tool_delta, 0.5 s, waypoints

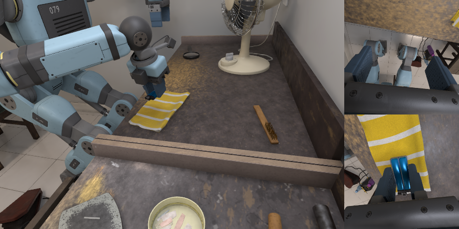R -69 277 562, 14 96 23, 86 0 -51, 25. L -53 146 875, 0 100 0, -25 0 -97, 94. Camera 357, -4 55 84, 100 8 0

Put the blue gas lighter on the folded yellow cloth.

R503476555503500493490
